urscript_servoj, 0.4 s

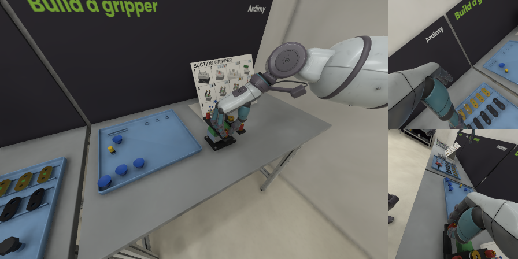R joints 137 76 -99 126 116 -59 -30, 545 -226 130, -1 2 -100, 24 97 2, 9, tips 21 42 153, 34 71 155, 9 72 155. L joints 45 81 36 116 88 -104 21, 505 547 357, 0 0 -100, -100 0 0, 119, tips 21 14 152, 30 -130 154, 6 -130 154. Torso joints 369. Base. Head -15 42. Camera 237 -22 445, 72 -19 -67, -26 -97 0
servoj([2.3971, 1.3203, -1.7300, 2.2063, 2.0189, -1.0295, -0.5311]) # right
rq_move(236) # right
set_thumb([0.021, 0.042, 0.153]) # right
set_index([0.034, 0.071, 0.155]) # right
set_middle([0.009, 0.072, 0.155]) # right
servoj([0.7830, 1.4116, 0.6335, 2.0208, 1.5280, -1.8202, 0.3640]) # left
rq_move(0) # left
set_thumb([0.021, 0.014, 0.152]) # left
set_index([0.030, -0.130, 0.154]) # left
set_middle([0.006, -0.130, 0.154]) # left
set_torso([0.369])
set_base([0.000, 0.000, 0.0000])
set_head([-0.2599, 0.7281])

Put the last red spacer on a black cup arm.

rq_move(228) # right
set_thumb([0.021, 0.040, 0.153]) # right
set_index([0.034, 0.073, 0.155]) # right
set_middle([0.009, 0.075, 0.154]) # right
set_base([0.000, 0.000, 0.0002])
set_head([-0.2578, 0.7275])
